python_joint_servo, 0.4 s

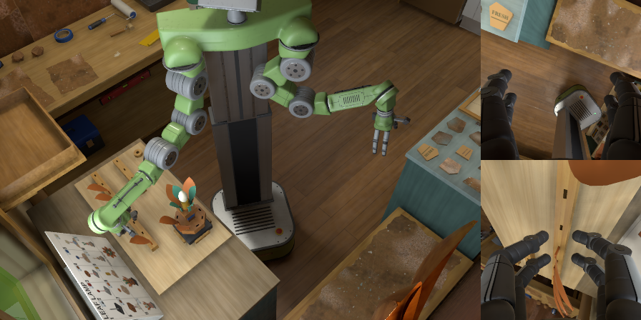R joints 46 11 56 24 45 -150 61, 315 -540 109, -46 9 -88, 56 -74 -37, 30, tips 19 -23 146, 18 23 146, -18 23 147, -18 -23 147. L joints 65 -46 94 68 133 131 -153, 236 533 210, 9 19 -98, 77 -64 -5, 126, tips 18 74 147, 18 -74 147, -18 -74 147, -18 74 147. Torso joints 824. Base. Camera 1203 -167 1540, -60 7 -80, 19 98 -6
right.servo_j([0.807, 0.184, 0.985, 0.422, 0.779, -2.617, 1.065])
right.gripper.move(0.030)
right.move_thumb(0.019, -0.023, 0.146)
right.move_index(0.018, 0.023, 0.146)
right.move_middle(-0.018, 0.023, 0.147)
right.move_ring(-0.018, -0.023, 0.147)
left.servo_j([1.140, -0.801, 1.636, 1.181, 2.316, 2.278, -2.667])
left.gripper.move(0.126)
left.move_thumb(0.018, 0.074, 0.147)
left.move_index(0.018, -0.074, 0.147)
left.move_middle(-0.018, -0.074, 0.147)
left.move_ring(-0.018, 0.074, 0.147)
torso.move(0.824)
base.move(0.000, 0.000, 0.000)

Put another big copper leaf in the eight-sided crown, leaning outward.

right.servo_j([0.798, 0.360, 0.862, 0.291, 0.618, -2.670, 1.044])
right.gripper.move(0.031)
right.move_ring(-0.018, -0.023, 0.146)
left.servo_j([1.140, -0.787, 1.604, 1.202, 2.313, 2.283, -2.670])
torso.move(0.827)
base.move(0.000, 0.000, 0.001)
